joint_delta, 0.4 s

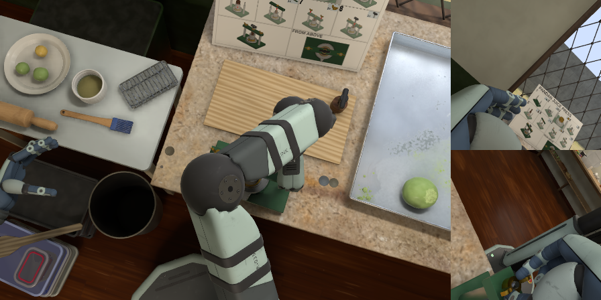R joints 122 -6 -62 100 -73 -60 -158, 340 -380 174, 4 -3 -100, -96 26 -4, 6, tips 12 25 103, 14 52 103, 5 37 61, -8 34 54. L joints 128 56 35 121 -28 -4 13, 483 60 349, -13 -99 5, -98 14 12, 81, tips 13 10 103, 18 -89 104, 3 -89 105, -11 -90 102. Torso joints 686. Base. Camera 249 -194 1093, 21 -7 -98, -33 -95 0

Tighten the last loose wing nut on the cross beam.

R579618595486551462685494t502504500i500498500m500500496r500500497 L501500500500501500501500 B500500500
